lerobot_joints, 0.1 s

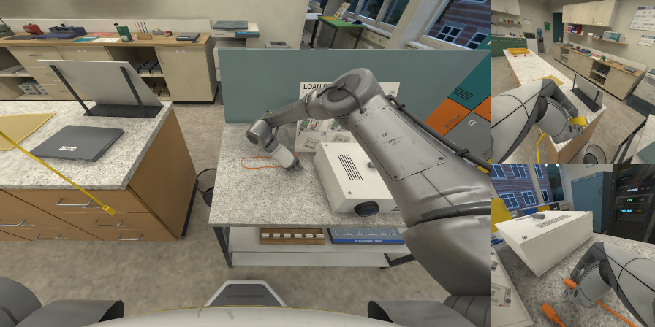R joints 94 23 -124 61 -75 100 37, 612 -225 876, 29 -60 -74, -90 -43 0, 14, tips 15 29 134, 16 72 135, 7 47 80, -11 43 71. L joints 131 105 -73 113 -93 103 -72, 450 388 1421, 61 -28 -75, -41 -91 0, 8, tips 15 -31 134, 18 -61 136, 7 -48 68, -11 -47 60. Torso joints 713. Base. Head 0 48. Camera 134 2 1410, 67 0 -74, 0 -100 0
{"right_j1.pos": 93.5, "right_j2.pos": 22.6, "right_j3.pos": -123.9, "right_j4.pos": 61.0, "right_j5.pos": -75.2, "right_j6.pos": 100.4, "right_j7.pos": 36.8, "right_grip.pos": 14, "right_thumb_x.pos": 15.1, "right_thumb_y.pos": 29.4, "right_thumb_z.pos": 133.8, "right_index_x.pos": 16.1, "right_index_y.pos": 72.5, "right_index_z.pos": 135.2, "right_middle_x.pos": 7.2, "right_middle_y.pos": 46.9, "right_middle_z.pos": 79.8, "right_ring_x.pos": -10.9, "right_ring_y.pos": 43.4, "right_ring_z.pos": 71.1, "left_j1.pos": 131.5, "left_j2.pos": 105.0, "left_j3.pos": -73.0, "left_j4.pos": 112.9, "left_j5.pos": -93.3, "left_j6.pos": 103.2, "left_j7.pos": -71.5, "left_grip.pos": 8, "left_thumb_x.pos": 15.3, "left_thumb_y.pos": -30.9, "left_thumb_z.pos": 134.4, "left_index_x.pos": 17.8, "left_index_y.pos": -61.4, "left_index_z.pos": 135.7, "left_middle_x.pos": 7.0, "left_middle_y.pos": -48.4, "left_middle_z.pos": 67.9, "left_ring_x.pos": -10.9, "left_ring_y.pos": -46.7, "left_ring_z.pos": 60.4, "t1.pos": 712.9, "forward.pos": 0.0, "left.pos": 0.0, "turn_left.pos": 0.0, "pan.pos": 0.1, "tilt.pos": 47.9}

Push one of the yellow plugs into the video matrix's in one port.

{"right_j1.pos": 93.2, "right_j2.pos": 22.5, "right_j3.pos": -124.0, "right_j4.pos": 60.7, "right_j5.pos": -75.3, "right_j6.pos": 100.2, "right_j7.pos": 36.5, "right_grip.pos": 14, "right_thumb_x.pos": 14.6, "right_thumb_y.pos": 29.1, "right_thumb_z.pos": 133.9, "right_index_x.pos": 15.9, "right_index_y.pos": 72.1, "right_index_z.pos": 135.1, "right_middle_x.pos": 7.1, "right_middle_y.pos": 47.0, "right_middle_z.pos": 80.0, "right_ring_x.pos": -10.9, "right_ring_y.pos": 43.6, "right_ring_z.pos": 70.8, "left_j1.pos": 131.5, "left_j2.pos": 104.8, "left_j3.pos": -73.1, "left_j4.pos": 112.8, "left_j5.pos": -93.4, "left_j6.pos": 103.3, "left_j7.pos": -71.4, "left_grip.pos": 0, "left_thumb_x.pos": 20.3, "left_thumb_y.pos": -46.8, "left_thumb_z.pos": 130.4, "left_index_x.pos": 20.2, "left_index_y.pos": -45.1, "left_index_z.pos": 129.7, "left_middle_x.pos": 6.8, "left_middle_y.pos": -48.8, "left_middle_z.pos": 67.2, "left_ring_x.pos": -10.9, "left_ring_y.pos": -46.9, "left_ring_z.pos": 60.3, "t1.pos": 712.8, "forward.pos": 0.0, "left.pos": 0.0, "turn_left.pos": 0.0, "pan.pos": 0.1, "tilt.pos": 47.7}
